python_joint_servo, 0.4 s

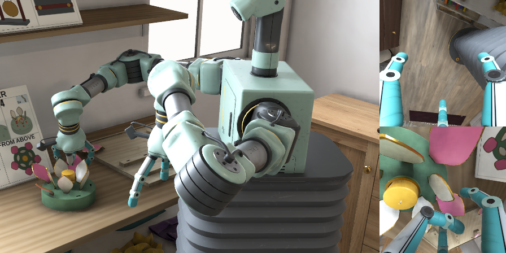R joints 85 42 -100 94 -142 114 -69, 515 -315 77, -3 -32 -95, -8 -94 32, 66, tips 0 28 103, 41 24 147, -41 24 146. L joints 102 63 -68 144 -107 130 -51, 272 267 289, 0 0 -100, 0 -100 0, 142, tips 0 82 147, 71 -41 147, -71 -41 147. Torso joints 372. Base. Camera 371 1390 862, -11 -93 -35, -99 10 6
right.servo_j([1.491, 0.728, -1.748, 1.637, -2.475, 1.987, -1.206])
right.gripper.move(0.066)
right.move_thumb(0.000, 0.028, 0.103)
right.move_index(0.041, 0.024, 0.147)
right.move_middle(-0.041, 0.024, 0.146)
left.servo_j([1.782, 1.108, -1.191, 2.522, -1.867, 2.275, -0.898])
left.gripper.move(0.142)
left.move_thumb(0.000, 0.082, 0.147)
left.move_index(0.071, -0.041, 0.147)
left.move_middle(-0.071, -0.041, 0.147)
torso.move(0.372)
base.move(0.000, 0.000, 0.000)

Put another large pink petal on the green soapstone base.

right.servo_j([1.593, 0.817, -1.747, 1.753, -2.432, 2.048, -1.236])
left.servo_j([1.782, 1.106, -1.189, 2.523, -1.866, 2.275, -0.895])
